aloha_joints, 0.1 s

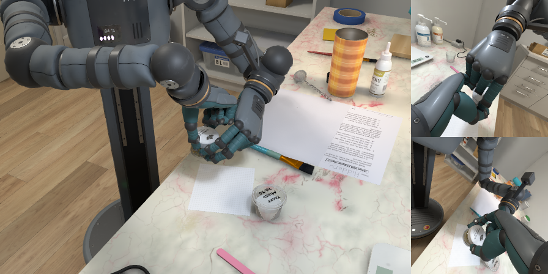R joints 87 0 -78 59 117 -88 -74, 402 105 130, 0 1 -100, -69 72 1, 27, tips 17 20 124, 19 79 125, 6 45 63, -10 43 56, -22 42 51. L joints 5 33 5 125 73 -72 36, 398 108 108, -8 -80 -60, -99 11 0, 41, tips 16 -19 124, 24 -75 125, 6 -75 125, -10 -42 56, -22 -41 51. Torso joints 619. Camera 1021 -64 594, -78 21 -59, 28 96 -2
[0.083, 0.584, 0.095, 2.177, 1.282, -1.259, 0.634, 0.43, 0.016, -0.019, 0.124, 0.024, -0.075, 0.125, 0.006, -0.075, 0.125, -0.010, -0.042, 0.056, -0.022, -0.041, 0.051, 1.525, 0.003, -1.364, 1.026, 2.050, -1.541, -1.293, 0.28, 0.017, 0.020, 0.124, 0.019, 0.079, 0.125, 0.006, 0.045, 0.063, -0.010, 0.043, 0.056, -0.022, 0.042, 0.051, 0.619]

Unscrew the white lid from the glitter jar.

[0.087, 0.587, 0.097, 2.171, 1.287, -1.261, 0.630, 0.27, 0.017, -0.053, 0.114, 0.022, -0.057, 0.122, 0.005, -0.059, 0.120, -0.011, -0.043, 0.056, -0.021, -0.041, 0.051, 1.526, -0.001, -1.367, 1.024, 2.050, -1.546, -1.287, 0.13, 0.018, 0.058, 0.110, 0.021, 0.035, 0.109, 0.006, 0.045, 0.062, -0.011, 0.043, 0.056, -0.021, 0.042, 0.052, 0.619]
